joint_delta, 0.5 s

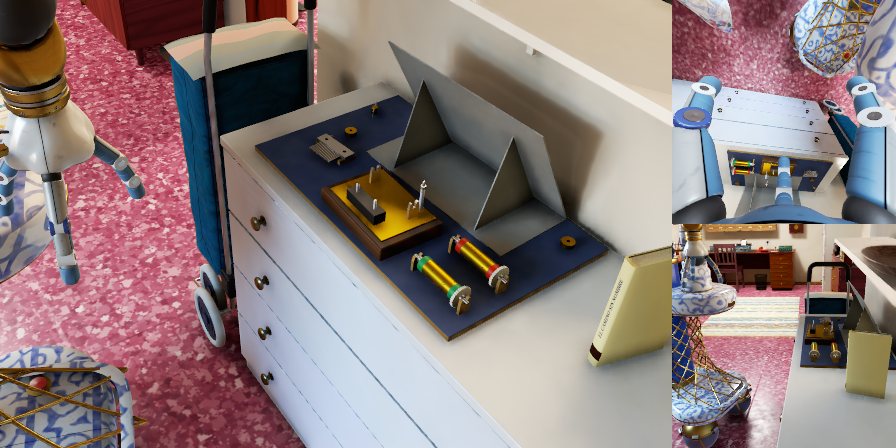R joints 21 -4 -23 130 -2 54 -132, 271 -209 261, 0 0 -100, 0 100 0, 142, tips 0 -82 147, 71 41 147, -71 41 147. Torso joints 445. Base. Camera 388 -875 801, 20 73 -66, 97 -24 3

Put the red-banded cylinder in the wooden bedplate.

R500503499498502500498500 B521483500
